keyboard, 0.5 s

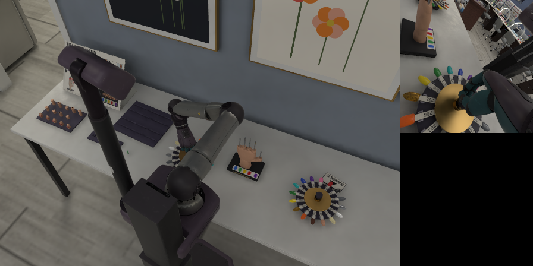R -99 1409 1037, 1 100 -1, 40 -1 -92, 0, tips 28 51 116, 23 57 124, 6 61 124, -10 43 56, -22 42 51. Base. Camera 1501, -3 78 63, 100 4 0

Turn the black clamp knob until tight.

> z44 thumb -4 -42 9 index 2 27 5 middle 1 25 5 ring 0 -3 6 little 1 -2 6
